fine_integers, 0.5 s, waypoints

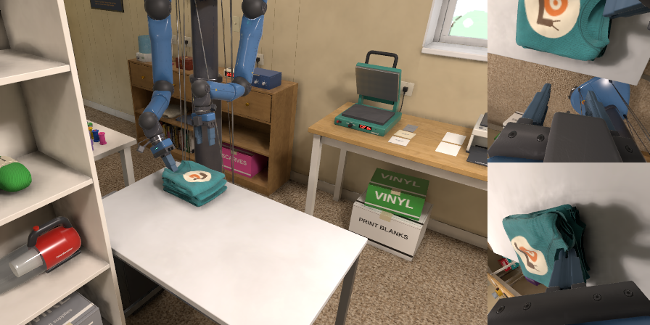R 513 -193 67, 41 40 -82, -59 -57 -57, 2. L 434 -51 149, 19 5 -98, -71 -68 -17, 60. Base. Camera 1889 -149 823, -87 16 -47, 17 99 2
51312,-19303,6675,-23647,9953,-3146,232,43369,-5102,14889,-27676,11878,-2431,5979,0,0,0

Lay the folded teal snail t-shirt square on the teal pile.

50867,-19678,6946,-23591,9941,-3135,2432,43369,-5105,14889,-27676,11877,-2433,5979,-16,-9,0
